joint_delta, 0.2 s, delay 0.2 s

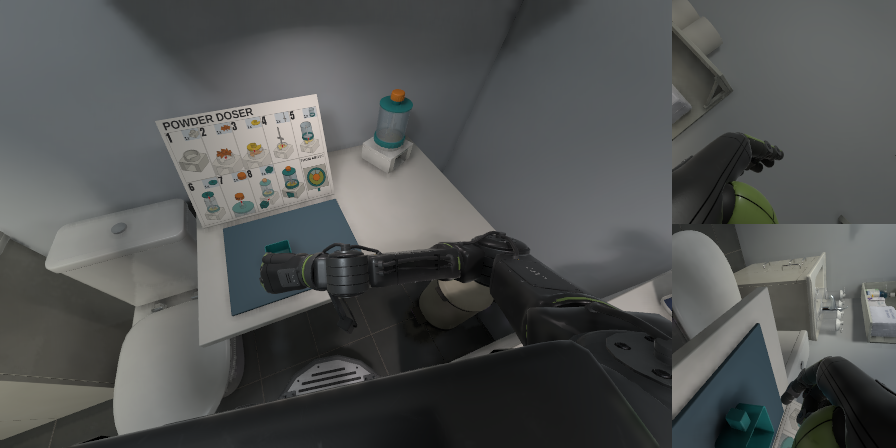R joints 46 28 -81 128 17 -59 -17, 358 66 920, 69 12 -71, -18 98 -1, 31, tips 15 15 125, 15 80 126, 6 43 74, -10 41 66, -21 39 60. L joints -1 46 74 114 88 -55 58, 328 547 1349, 82 -55 17, -48 -81 -33, 96, tips 15 12 123, 21 -106 124, 4 -106 125, -13 -107 122, -28 -104 102. Torso joints 460. Base. Head -10 53. Camera 94 -11 1420, 59 -11 -80, -18 -98 0

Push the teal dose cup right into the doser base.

R455495482443445555497492t500505500i500493500m500500499r500500500l500500499 B500500500
